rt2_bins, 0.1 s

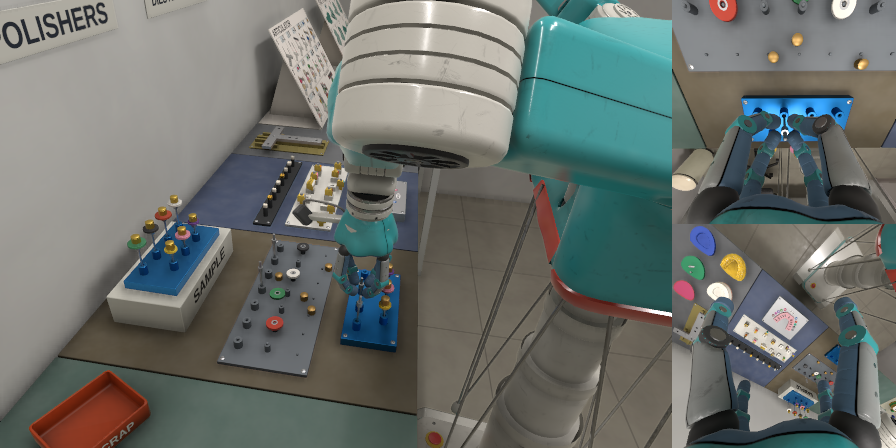R 354 -223 1182, 0 0 -100, 0 100 0, 126, tips 0 -73 123, 72 0 123, 0 72 123, -72 0 123. L 370 185 915, 1 0 -100, 78 -63 1, 15, tips 0 14 123, 14 0 123, 0 -14 124, -14 0 124. Camera 293 676 1341, 20 -81 -55, -96 -26 4

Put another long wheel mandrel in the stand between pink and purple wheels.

0 128 128 128 128 128 128 0 128 128 128 128 128 128 128 128 128 128 128 128 128 128 130 128 128 128 224 128 128 128 128 128 128 128 128 128 128 128 128
